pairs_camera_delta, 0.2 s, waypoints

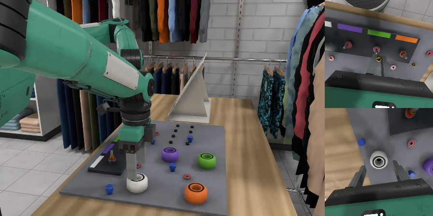R -64 148 677, -1 95 31, 21 -30 93, 68. L -107 38 949, -1 95 31, 20 -30 93, 12. Base. Camera 421, 1 -95 -30

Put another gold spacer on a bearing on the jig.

R: position x=+0 y=+0 z=+0 grip=+3 | L: position x=-4 y=+6 z=-6 rotation rx=-0.2 ry=+0.0 rz=+0.1 grip=-12 | base forward=+0 left=+0 turn_left=+0.0
